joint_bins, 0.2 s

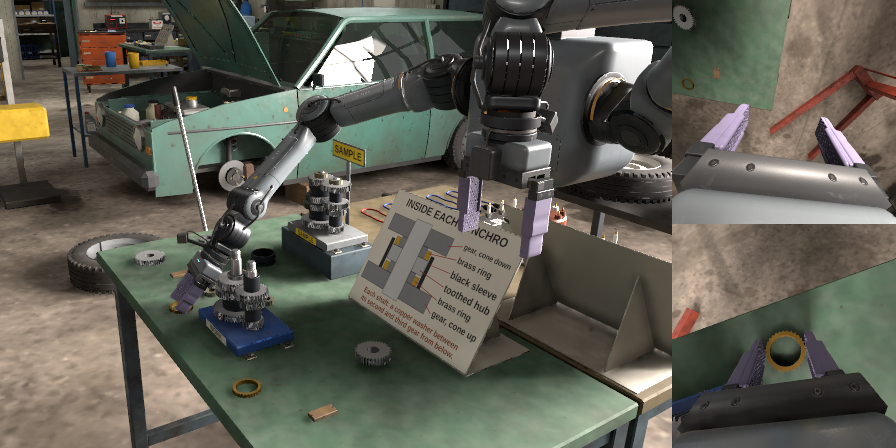R joints 60 57 -101 67 -12 -15 -74, 615 -511 20, 63 -12 -77, -19 -98 0, 56. L joints 144 40 -139 95 -78 38 131, 500 343 446, 0 0 -100, 0 100 0, 94. Torso joints 553. Base. Camera 1099 861 732, -53 -78 -34, -83 56 1

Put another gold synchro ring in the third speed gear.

130 130 129 131 126 127 128 124 128 128 128 128 128 128 128 255 128 128 128 128
